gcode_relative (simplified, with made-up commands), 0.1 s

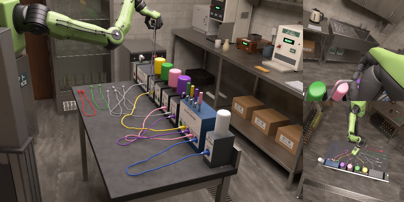R 466 -655 506, 13 -16 -98, -18 -98 13, 0, tips 18 37 106, 19 53 109, 7 45 65, -10 42 58. Base. Camera -1177 -686 845, 91 2 -42, 4 -100 4

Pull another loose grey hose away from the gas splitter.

G4 P0
